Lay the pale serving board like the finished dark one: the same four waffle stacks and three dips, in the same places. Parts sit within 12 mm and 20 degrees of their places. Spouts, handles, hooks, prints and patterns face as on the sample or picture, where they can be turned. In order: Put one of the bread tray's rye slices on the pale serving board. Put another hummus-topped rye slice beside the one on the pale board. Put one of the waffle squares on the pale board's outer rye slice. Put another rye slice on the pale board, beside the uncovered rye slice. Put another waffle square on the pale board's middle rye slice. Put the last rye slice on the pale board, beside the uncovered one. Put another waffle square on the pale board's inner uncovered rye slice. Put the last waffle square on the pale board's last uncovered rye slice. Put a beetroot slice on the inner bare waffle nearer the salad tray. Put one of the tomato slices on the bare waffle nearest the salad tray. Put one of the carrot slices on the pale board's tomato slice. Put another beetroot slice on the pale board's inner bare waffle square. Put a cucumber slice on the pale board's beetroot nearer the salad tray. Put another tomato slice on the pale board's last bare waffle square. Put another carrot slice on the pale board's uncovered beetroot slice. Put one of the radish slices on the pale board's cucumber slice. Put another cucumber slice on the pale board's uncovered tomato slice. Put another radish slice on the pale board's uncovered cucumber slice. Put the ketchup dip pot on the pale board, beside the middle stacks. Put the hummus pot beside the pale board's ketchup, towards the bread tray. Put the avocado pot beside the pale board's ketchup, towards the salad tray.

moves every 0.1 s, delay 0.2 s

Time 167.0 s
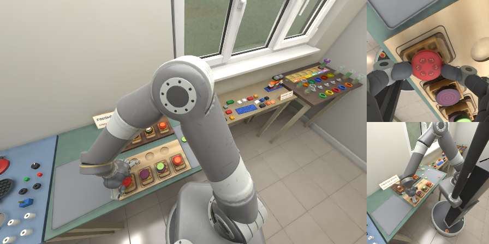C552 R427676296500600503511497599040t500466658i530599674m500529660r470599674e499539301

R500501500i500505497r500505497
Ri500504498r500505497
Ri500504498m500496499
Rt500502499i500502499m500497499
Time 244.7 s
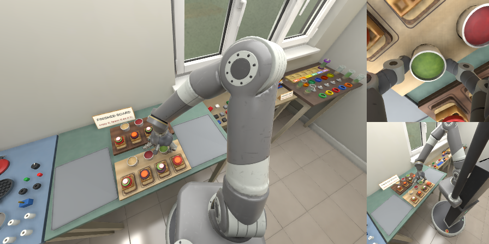C552 R470680342495600502405495530049t500463676i530609670m500535678r470605671e532537313

Ri500499500
Rt500503499i500498502m500496499
R500499500t500501500i500499501m500499500r500499500
Rt500499500m500501500r500499501
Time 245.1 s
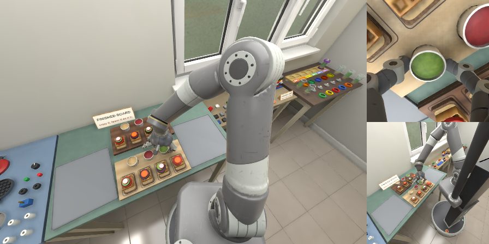C552 R470681342495600502405495530049t500462676i530613666m500535678r470608669e532537313

R500498500t500498500i500500499m500502500
R500497500t500497500i500501499m500503500
R500494500t500496500m500504500
R500490499t500488500i500506496m500512500r500508495
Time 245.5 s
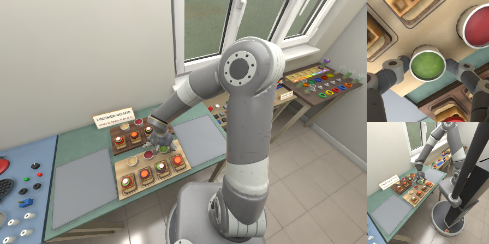C552 R470680342495600502405495530052t500461676i530612667m500536678r470608669e532537313

R500480499t500481500i500508494m500519500r500512491
R500469498500499500500t500475500i500508493m500525500r500513490
R499460494500498500500i500506495r500509492
R498455489499496500500i500504496r500506495
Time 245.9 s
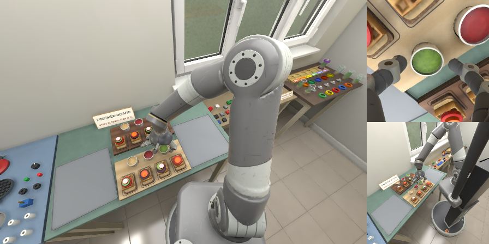C552 R470675341495600502405494530072t500452676i530617663m500547679r470614666e534534309

R496454482499493499500i500503498r500504497
R494458476499492499500
R493465472499491500500i500501499
R493472472499490500500
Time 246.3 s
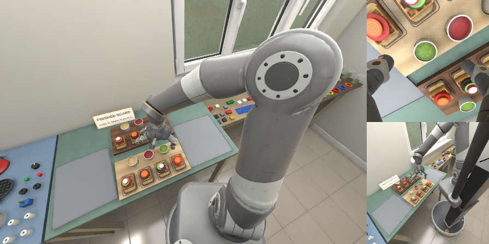C552 R469656337495600502403494523108t500434676i530623658m500565678r470624658e537526293

R494477472499490499500
R494481472499490499500
R494483473499491500500e478500444
R494484473499491500500e487503453
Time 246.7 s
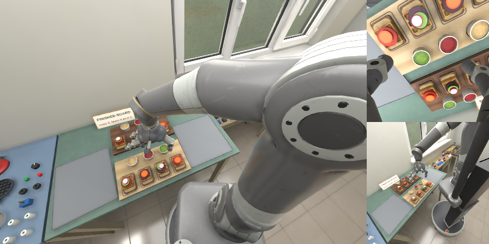C552 R465643325495600501401495509109t500433676i530624657m500565678r470625657e533521270

R494484472499490500500e498503464
R494486473499490500500e505501475
R495490479499493500500e507500486
R497494488499496500500e506500494
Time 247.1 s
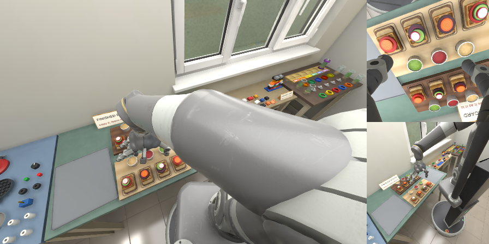C552 R462635311495600500400495492109t500433676i530624657m500565678r470625657e527522246

R499497495e504500499
R500499499
R500500500500500500500
hold
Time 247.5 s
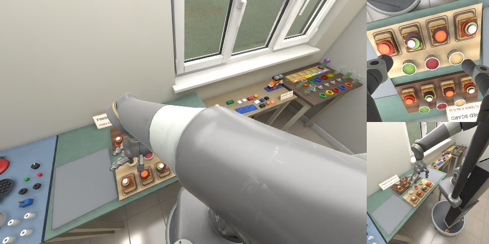C552 R461633307495600499401494487109t500433676i530624657m500565678r470625657e528522244

hold
hold
hold
hold
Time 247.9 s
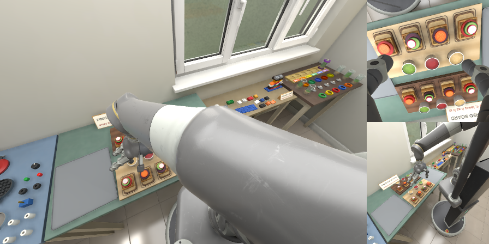C552 R461633307495600499401494487109t500433676i530624657m500565678r470625657e528522244

hold
hold
hold
hold
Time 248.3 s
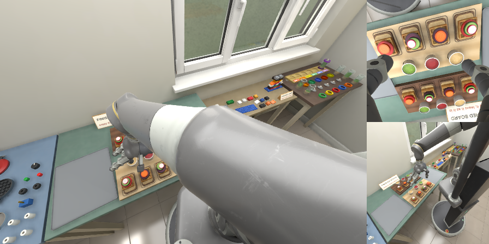C552 R461633307495600499401494487109t500433676i530624657m500565678r470625657e528522244

done
